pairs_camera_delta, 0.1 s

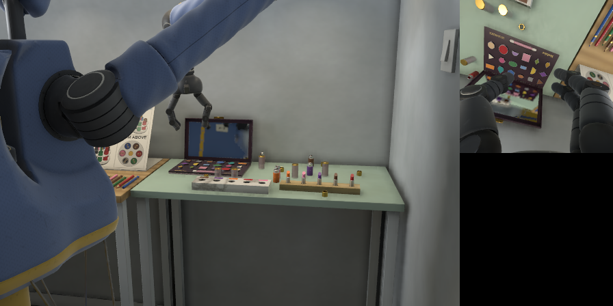R -147 -109 1623, 4 94 34, -100 5 -2, 76, tips 0 -56 177, 15 43 178, -15 42 178. Base. Camera 459, -1 -97 -24

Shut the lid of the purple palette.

position x=+3 y=-2 z=+7 rotation rx=+3.2 ry=-7.7 rz=-4.5 grip=-15 thumb thumb_x=+0 thumb_y=+10 thumb_z=+0 index index_x=+0 index_y=-5 index_z=+0 middle middle_x=+0 middle_y=-5 middle_z=+0 | base forward=+0 left=+0 turn_left=+0.0
